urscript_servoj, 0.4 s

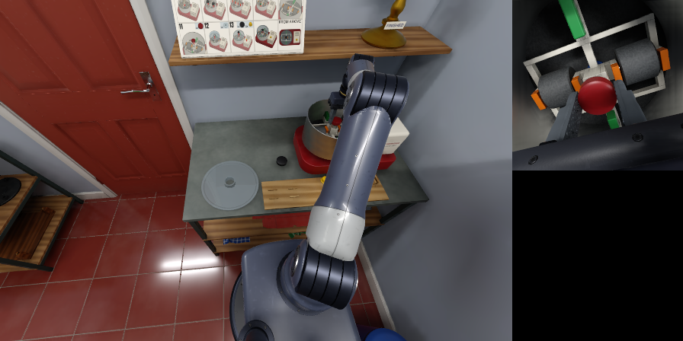R joints 25 58 42 0 80 -22, 621 -261 214, -1 1 -100, 6 100 1, 41. Torso joints 539. Base. Camera 14 144 773, 57 -6 -82, -11 -99 0
servoj([0.4369, 1.0202, 0.7370, 0.0029, 1.3922, -0.3758])
rq_move(160)
set_torso([0.539])
set_base([0.000, 0.000, 0.0000])

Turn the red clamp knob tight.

servoj([0.4359, 1.0233, 0.7317, 0.0005, 1.4017, 0.4989])
rq_move(186)
